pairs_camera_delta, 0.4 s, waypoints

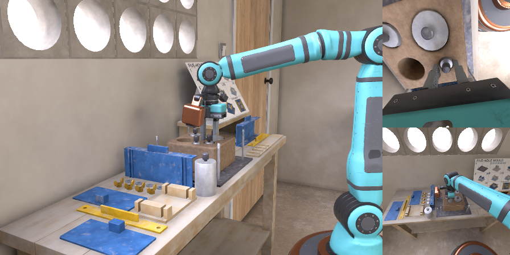R 64 35 1182, 1 98 20, 88 9 -46, 34. Camera 385, -1 -98 -20

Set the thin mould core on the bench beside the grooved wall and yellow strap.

position x=+0 y=+0 z=+0 grip=-34
